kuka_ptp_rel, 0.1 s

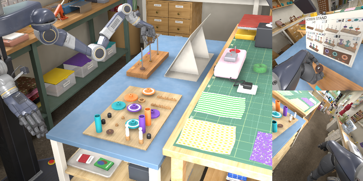R joints 43 49 -34 118 35 -115 18, 457 -257 173, 0 0 -100, 100 0 0, 96, tips 15 -12 123, 21 106 124, 4 106 125, -13 107 122, -28 104 102. L joints 63 60 10 66 14 -91 1, 391 711 160, 29 -18 -94, -51 -86 1, 15, tips 17 -25 124, 16 -66 125, 7 -45 63, -10 -43 56, -22 -42 51. Torso joints 527. Base. Camera 1282 -827 808, -48 73 -48, 85 53 -5

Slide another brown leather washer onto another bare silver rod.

L: PTP_REL {A1 -0.17, A2 -2.15, A3 0.24, A4 -0.09, A5 0.19, A6 2.11, A7 -0.77}
L: GRIP(0.2)
